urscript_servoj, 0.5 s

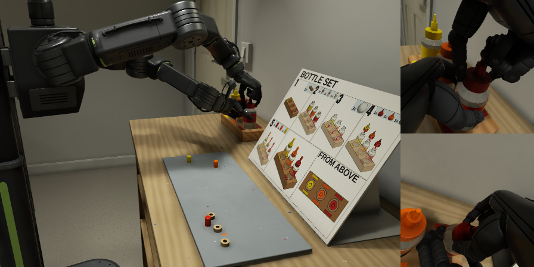R joints 109 18 -124 73 77 -70 99, 662 -153 119, 1 1 -100, 77 -64 0, 15, tips 12 20 104, 14 57 105, 5 38 53, -9 36 47, -18 35 43. L joints 82 -21 -110 47 -149 75 -10, 659 -157 79, 72 -39 -57, -47 -88 0, 37, tips 13 -15 104, 20 -64 105, 7 -66 106, -8 -36 47, -18 -35 42. Torso joints 694. Base. Camera 3 -1088 406, 42 85 -33, 89 -45 0
servoj([1.8953, 0.3071, -2.1656, 1.2713, 1.3469, -1.2297, 1.7294]) # right
rq_move(207) # right
set_thumb([0.012, 0.020, 0.104]) # right
set_index([0.014, 0.057, 0.105]) # right
set_middle([0.005, 0.038, 0.053]) # right
set_ring([-0.009, 0.036, 0.047]) # right
set_little([-0.018, 0.035, 0.043]) # right
servoj([1.4350, -0.3622, -1.9255, 0.8139, -2.6044, 1.3116, -0.1740]) # left
rq_move(136) # left
set_thumb([0.013, -0.015, 0.104]) # left
set_index([0.020, -0.064, 0.105]) # left
set_middle([0.007, -0.066, 0.106]) # left
set_ring([-0.008, -0.036, 0.047]) # left
set_little([-0.018, -0.035, 0.042]) # left
set_torso([0.694])
set_base([0.000, 0.000, 0.0000])

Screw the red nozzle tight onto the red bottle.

servoj([1.9030, 0.3496, -2.1603, 1.3209, 1.3155, -1.1604, 1.6244]) # right
rq_move(194) # right
set_thumb([0.012, 0.017, 0.104]) # right
set_index([0.014, 0.060, 0.105]) # right
set_middle([0.006, 0.038, 0.053]) # right
set_little([-0.017, 0.034, 0.043]) # right
servoj([1.4043, -0.3702, -1.8776, 0.7890, -2.6523, 1.3335, -0.1944]) # left
rq_move(118) # left
set_thumb([0.012, -0.012, 0.104]) # left
set_index([0.019, -0.067, 0.106]) # left
set_middle([0.006, -0.068, 0.106]) # left
set_base([0.000, 0.000, -0.0001])
